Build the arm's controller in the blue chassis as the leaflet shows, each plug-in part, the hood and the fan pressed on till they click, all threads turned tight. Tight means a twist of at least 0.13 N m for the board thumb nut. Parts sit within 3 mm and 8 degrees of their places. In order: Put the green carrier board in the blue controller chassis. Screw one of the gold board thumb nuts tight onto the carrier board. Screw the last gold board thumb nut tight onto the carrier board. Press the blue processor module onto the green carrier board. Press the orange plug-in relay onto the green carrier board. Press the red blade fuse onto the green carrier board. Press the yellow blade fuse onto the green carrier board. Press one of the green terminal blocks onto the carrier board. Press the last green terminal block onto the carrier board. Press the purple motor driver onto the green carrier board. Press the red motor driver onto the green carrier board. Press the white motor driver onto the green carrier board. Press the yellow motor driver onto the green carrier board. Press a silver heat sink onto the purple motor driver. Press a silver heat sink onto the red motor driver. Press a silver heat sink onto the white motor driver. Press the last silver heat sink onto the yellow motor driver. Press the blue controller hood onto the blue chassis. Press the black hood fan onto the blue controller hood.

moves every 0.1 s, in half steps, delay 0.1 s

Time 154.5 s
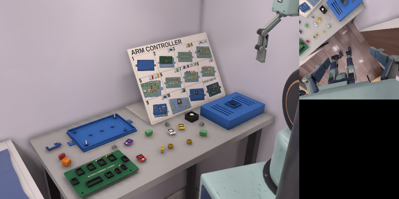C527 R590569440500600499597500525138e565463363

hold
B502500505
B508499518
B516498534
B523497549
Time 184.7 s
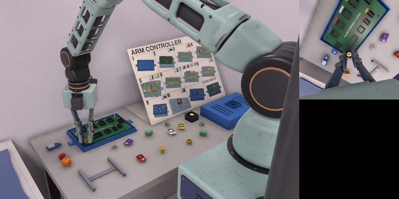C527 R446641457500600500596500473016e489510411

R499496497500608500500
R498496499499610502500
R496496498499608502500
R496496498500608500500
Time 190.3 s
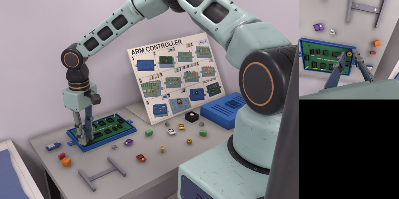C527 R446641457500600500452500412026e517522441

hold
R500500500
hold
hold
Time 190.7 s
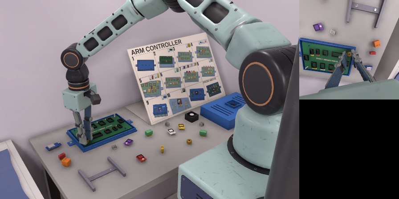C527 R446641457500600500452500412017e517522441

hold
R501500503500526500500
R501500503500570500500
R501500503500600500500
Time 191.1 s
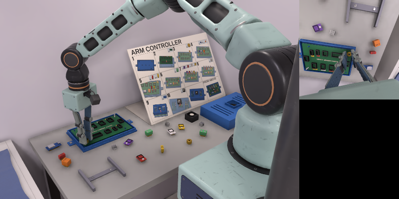C527 R446641457500600499440500420016e516521440

R501500503500610500500
R501500503500610500500
R501500503502610501500
R501500503502612501500
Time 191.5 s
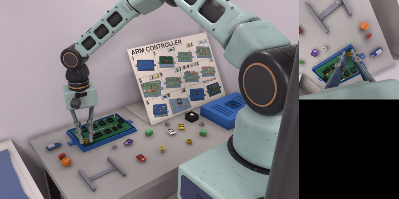C527 R446641457500600499402500478016e513518437

R501500503500612500500
R501498503500612500500
R501498503500610500500
R501498503500612500500e480486477
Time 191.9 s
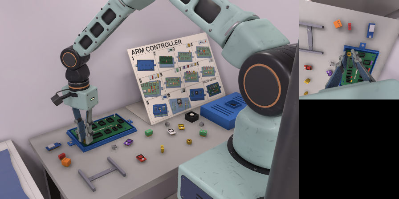C527 R446641457500600499424500565016e507513431

R502498501500612500500
R502498501500612500500
R502498501501612498500
R502498501500610500500
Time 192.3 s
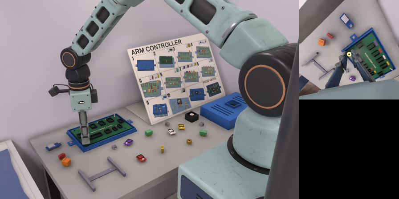C527 R446641457499600500497500600016e502511425

R502498501500610500500
R500498500498608499500
R500498500498608499500
R501498498500610500500
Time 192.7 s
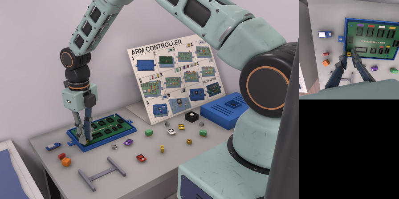C527 R446641457500600499572501570016e496510419

R501498498500612500500
R501496498500608500500
R499496497500608500500
R499496497500610500500
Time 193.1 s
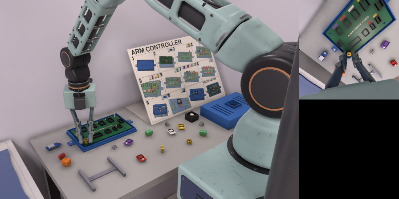C527 R446641457500600500600500493016e491510413

R499496497500610500500
R499496497500610500500
R498496499499606502500
R496496498499608502500
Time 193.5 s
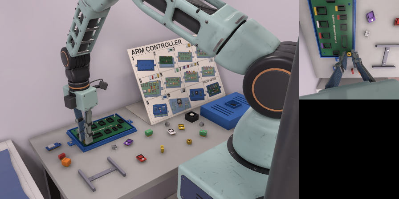C527 R446641457500600500562500422016e485511406

R496496498500610500500
R496496498500610500500
R496496498500610500500
R496496498500608500500
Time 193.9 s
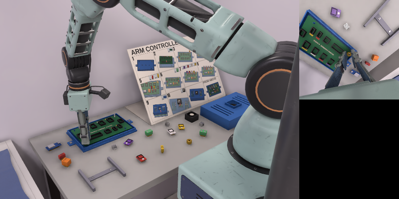C527 R446641457500600500485500401016e481514400

R496496498500610500500
R496496498500584500500
R496496498500540500500
hold
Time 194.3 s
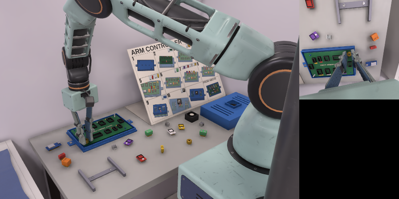C527 R446641457500600500425500433016e477517396

hold
R496496498500498500510
hold
hold
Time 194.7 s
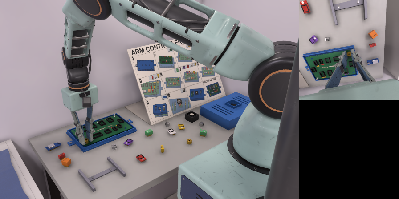C527 R446641457500600500424500435022e477516396

hold
R504502502500498500500
R502500501500488500500
R500500500500472500500
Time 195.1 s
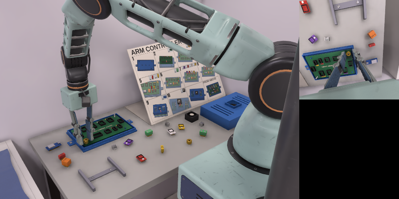C527 R446641457500600500426500433026e478516396

R500500500500440500500
R502500501500408500500
R502500501500396500500
R500500500500394500500
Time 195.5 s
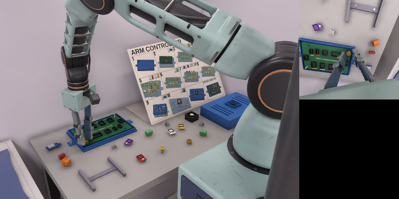C527 R446641457500600500469500405026e481514400

R499500502500392500500
R500500500500390500500
R500500500500392500500
R500498500500392500500
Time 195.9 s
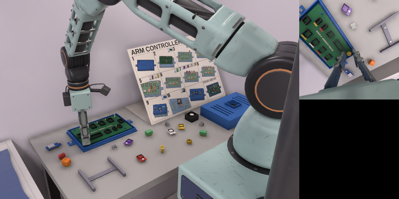C527 R446641457500600500539499408026e484512405

R500500500500392500500
R502500501500392500500
R502500501500394500500
R500500500500392500500
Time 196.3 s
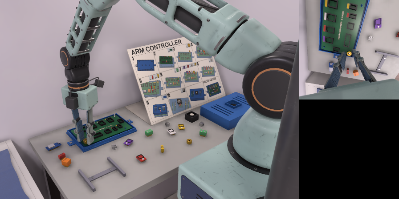C527 R446641457500600500597500476026e490510412

R500500500500394500500
R499500502500394500500e529500533
R500500500500394500500
R502500501500394500500
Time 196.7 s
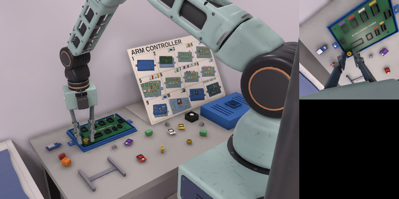C527 R446641457500600500584500554026e496509419

R500500500500394500500
R500500500500392500500
R500500500501392498500
R502502501501392498500
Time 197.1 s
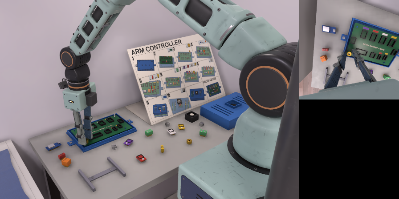C527 R446641457500600500519500598026e501511425

R502502501500392500500
R502500501500392500500
R500500500500394500500
R498500499500392500500
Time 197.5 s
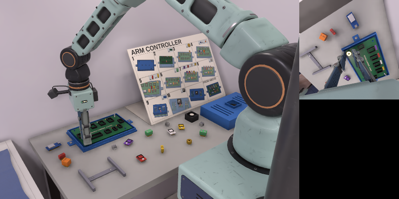C527 R446641457500600500441500581026e507513430

R500502500500394500500
R502500501500394500500
R500500500500394500500
R501502498501394498500
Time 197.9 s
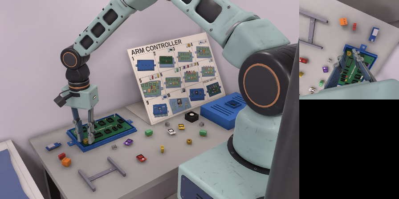C527 R446641457500600499401500513026e511516436

R500502500500392500500
R500500500500394500500e527522523
R500500500500394500500
R501502498500400500500
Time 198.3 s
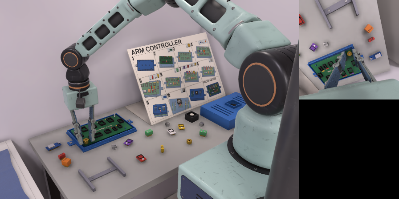C527 R446641457500600500423500437026e516521440

R500500500500438500500
R500500500500478500500
hold
R500500500500500500473
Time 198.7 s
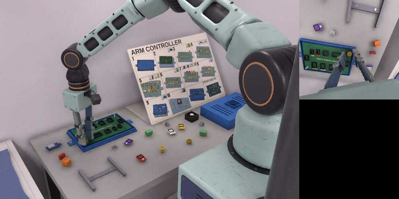C527 R446641457500600500452500412026e517522441

hold
hold
hold
hold
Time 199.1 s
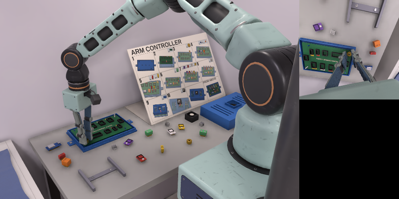C527 R446641457500600500452500412017e517522441

hold
R501500503500508500500
R501500503500546500500
R501500503500586500500
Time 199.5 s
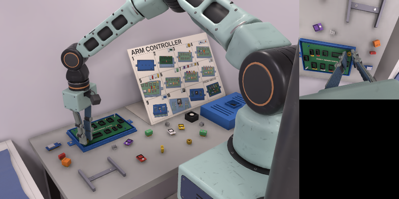C527 R446641457500600500447500415017e517522441

R501500503500606500500
R501500503500608500500
R501500503500608500500
R501500503500608500500
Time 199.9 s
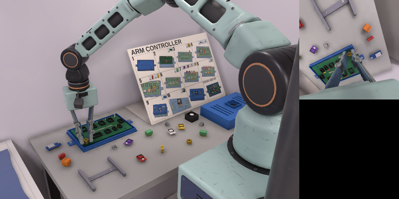C527 R446641457500600499405500468017e513518438

R501498503502608501500
R501498503502610501500e481482480
R501498503500610500500
R501498503500610500500
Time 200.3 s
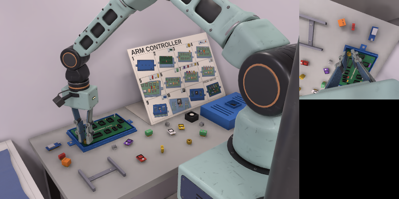C527 R446641457500600499416500555017e508514432

R502498501500610500500
R502498501501610498500
R502498501501610498500
R502498501500608500500
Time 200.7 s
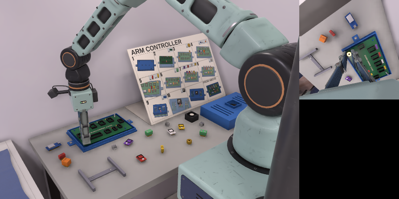C527 R446641457500600499484500599017e503511426

R502498501500608500500
R502498501500608500500
R500498500498608499500
R500496500498608499500
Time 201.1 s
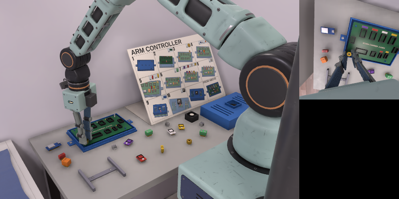C527 R446641457500600500560500580017e497510421

R501496498500608500500
R501496498502608501500
R501496498500606500500
R499496497500608500500
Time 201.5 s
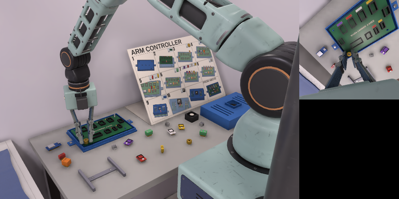C527 R446641457500600500600500509016e492510414

R499496497500608500500
R499496497500608500500
R499496497500608500500
R498496499500606500500
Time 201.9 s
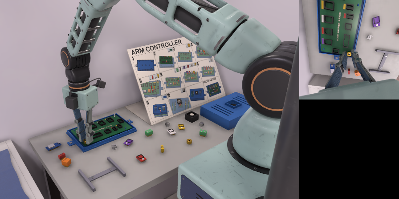C527 R446641457500600499575500434016e487511408

R496496498500608500500
R496496498500606500500
R496496498500606500500
R496496498499602502500
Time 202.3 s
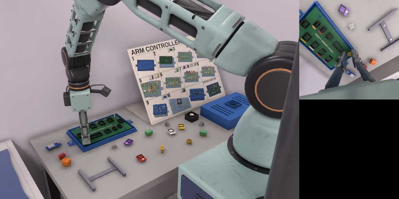C527 R446641457500600499504499400017e482513402

R496496498499578502500
R499496497500550500500
R501496498501524498500
hold
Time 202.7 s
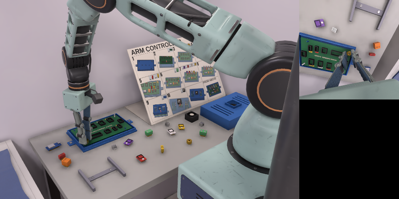C527 R446641458500600500455500411016e479515399

R502496496500502500500
hold
hold
R501496498500500500510
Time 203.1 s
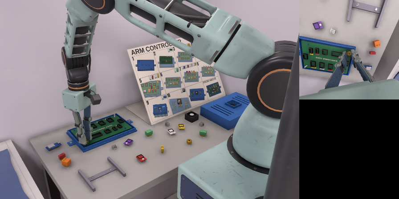C527 R446641458500600500453500412016e479515399

hold
hold
R501502498
hold
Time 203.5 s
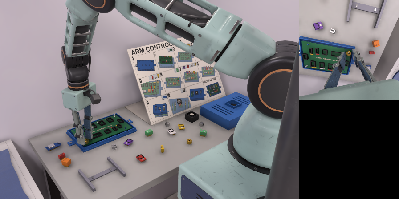C527 R446641457500600500453500412026e479514398

hold
hold
R508480502500496500500
R520462500500486500504
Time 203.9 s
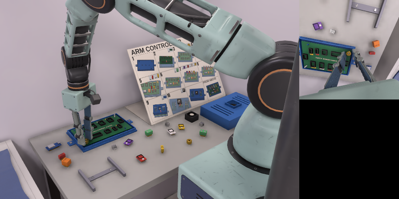C527 R446640457500600500454500411026e480513398

R554466503500462500500
R589484503499436497500
R608494504499424497500
R613498503500418500500
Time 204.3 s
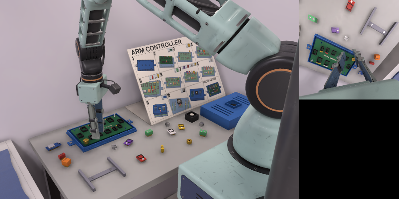C527 R463635458500600500494500400030e489501402

R615500504500418500500
R615500504501418498500
R614500502499418497500
R614500502499418497500
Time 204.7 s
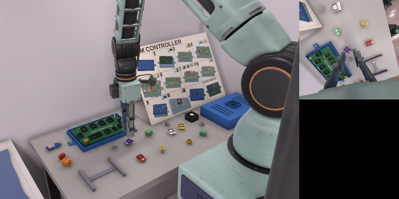C527 R488635458500600500554501416030e506492412

R617500505499416497500
R615500504501416498500e596478540
R614502502499418497500
R614500502499420497500
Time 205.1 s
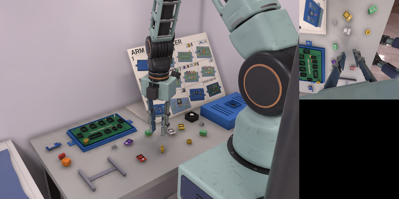C527 R513635459500600501593500464030e526486421

R604500504498424499500
R591504502498434499500
R564516501501454498500
R533524500501476498500
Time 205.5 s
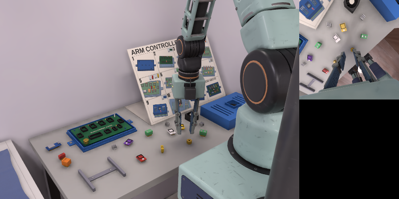C527 R531635460499600500600500508030e541485424

R513522500498490499500
R505512503
R502506501
hold
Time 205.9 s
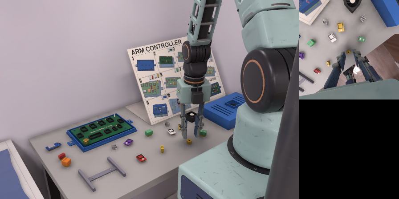C527 R534639460500600500599501516030e544488428

hold
hold
R496512498
R493524497
